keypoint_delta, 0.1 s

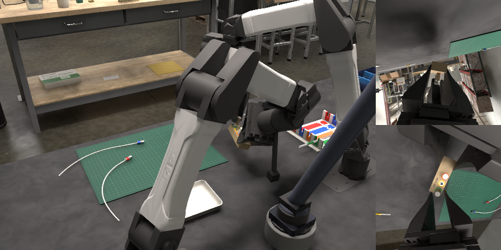R 135 486 871, -14 97 -20, -61 -24 -75, 27. L 149 524 801, -40 55 73, -91 -36 -22, 31. Camera 581, 0 51 86, 100 1 0

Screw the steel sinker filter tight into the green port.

R493498487500499522526509514 L500500500509504502491496498
